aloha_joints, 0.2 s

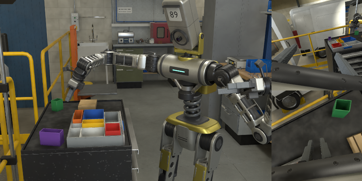R joints 97 75 -94 104 -114 88 82, 464 -453 111, 27 -36 -89, -79 -61 0, 20. L joints -7 37 70 128 118 -85 131, 300 361 286, 75 -66 -7, -63 -66 -41, 110. Torso joints 481. Base. Camera 1313 911 586, -68 -68 -27, -71 70 0
[-0.127, 0.652, 1.214, 2.230, 2.059, -1.485, 2.278, 1.00, 1.695, 1.306, -1.642, 1.824, -1.988, 1.543, 1.427, 0.18, 0.481, 0.000, 0.000, 0.000]

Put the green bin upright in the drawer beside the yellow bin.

[-0.127, 0.652, 1.214, 2.230, 2.059, -1.485, 2.278, 1.00, 1.669, 1.327, -1.635, 1.693, -2.032, 1.525, 1.422, 0.18, 0.481, 0.000, 0.000, 0.000]
